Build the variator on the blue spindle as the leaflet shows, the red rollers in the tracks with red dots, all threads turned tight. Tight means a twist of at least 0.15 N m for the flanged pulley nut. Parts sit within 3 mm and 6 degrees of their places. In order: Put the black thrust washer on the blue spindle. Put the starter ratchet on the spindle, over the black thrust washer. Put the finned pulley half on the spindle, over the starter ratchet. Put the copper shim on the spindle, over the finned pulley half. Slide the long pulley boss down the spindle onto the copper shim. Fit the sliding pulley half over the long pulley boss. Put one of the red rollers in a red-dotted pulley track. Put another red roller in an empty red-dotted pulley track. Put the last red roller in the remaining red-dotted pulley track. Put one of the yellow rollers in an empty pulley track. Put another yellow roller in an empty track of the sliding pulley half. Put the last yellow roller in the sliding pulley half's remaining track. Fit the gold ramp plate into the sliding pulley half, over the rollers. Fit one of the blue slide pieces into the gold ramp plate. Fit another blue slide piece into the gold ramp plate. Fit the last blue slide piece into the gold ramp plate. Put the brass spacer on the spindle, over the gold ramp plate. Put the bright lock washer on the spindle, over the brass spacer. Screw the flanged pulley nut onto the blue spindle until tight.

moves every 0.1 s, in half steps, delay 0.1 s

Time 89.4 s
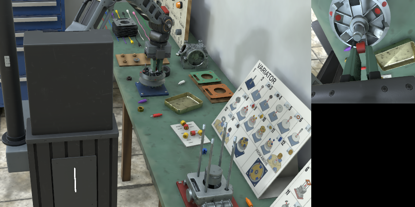C530 R512709677497600499596503528013e471610625

R500516500
R497514499
R497512499
R500512500
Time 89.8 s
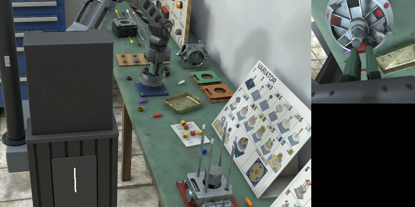C530 R512712677497600499596503528013e472611626

R500510500
R500508500
hold
hold
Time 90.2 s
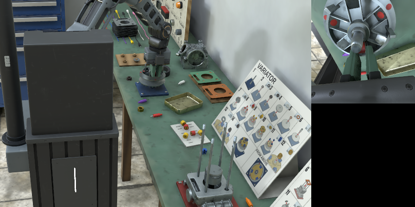C530 R512715677497600499596503528013e472612627

hold
R500500500500500500510
R500500500500500500503
hold
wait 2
